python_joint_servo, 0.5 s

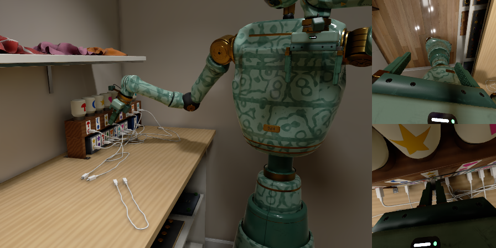R joints -11 35 53 98 53 -104 61, 239 -725 121, 17 -48 -86, -94 -35 1, 11. L joints 117 42 -87 133 -101 112 -125, 295 141 359, 0 0 -100, 0 -100 0, 110. Torso joints 406. Base. Camera 1132 300 412, -81 -55 -22, -56 83 0
right.servo_j([-0.199, 0.615, 0.929, 1.706, 0.929, -1.815, 1.071])
right.gripper.move(0.011)
left.servo_j([2.043, 0.734, -1.517, 2.320, -1.771, 1.954, -2.177])
left.gripper.move(0.110)
torso.move(0.406)
base.move(0.000, 0.000, 0.000)

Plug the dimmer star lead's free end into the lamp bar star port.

right.servo_j([-0.173, 0.662, 0.910, 1.605, 0.901, -1.728, 1.015])
right.gripper.move(0.000)
left.servo_j([2.043, 0.719, -1.519, 2.309, -1.772, 1.955, -2.174])
